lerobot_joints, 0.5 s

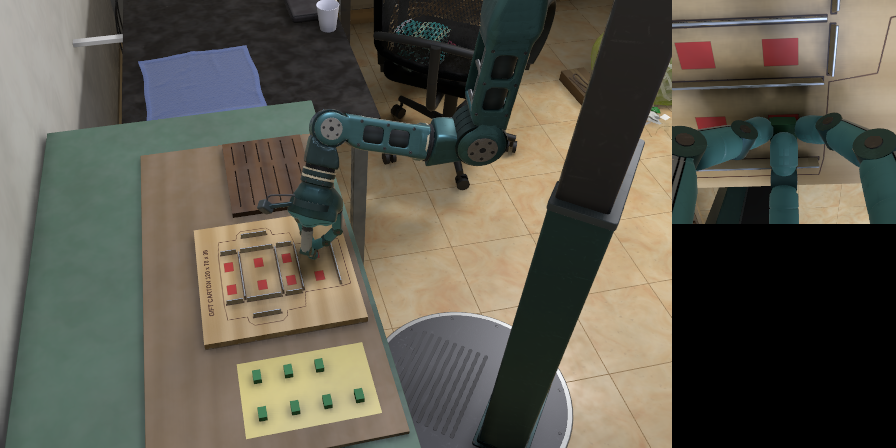R joints -29 -4 105 37 -85 114, 313 203 45, 0 0 -100, 12 -99 0, 10, tips 0 -18 151, 16 9 153, 3 -2 142. Torso joints 766. Base. Camera -134 980 1016, 33 -62 -71, -89 -46 0
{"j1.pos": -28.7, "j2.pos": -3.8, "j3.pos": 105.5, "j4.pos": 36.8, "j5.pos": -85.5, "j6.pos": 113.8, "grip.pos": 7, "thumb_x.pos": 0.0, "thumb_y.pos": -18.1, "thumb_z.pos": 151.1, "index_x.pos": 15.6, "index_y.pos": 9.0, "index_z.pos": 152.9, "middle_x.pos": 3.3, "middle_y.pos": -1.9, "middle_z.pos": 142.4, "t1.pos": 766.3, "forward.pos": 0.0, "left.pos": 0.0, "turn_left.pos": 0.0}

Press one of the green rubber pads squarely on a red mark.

{"j1.pos": -28.8, "j2.pos": -3.9, "j3.pos": 104.0, "j4.pos": 36.9, "j5.pos": -84.4, "j6.pos": 113.0, "grip.pos": 0, "thumb_x.pos": 0.0, "thumb_y.pos": -17.1, "thumb_z.pos": 153.9, "index_x.pos": 15.4, "index_y.pos": 8.9, "index_z.pos": 151.6, "middle_x.pos": 3.8, "middle_y.pos": -1.9, "middle_z.pos": 142.5, "t1.pos": 766.2, "forward.pos": 0.0, "left.pos": 0.0, "turn_left.pos": 0.0}
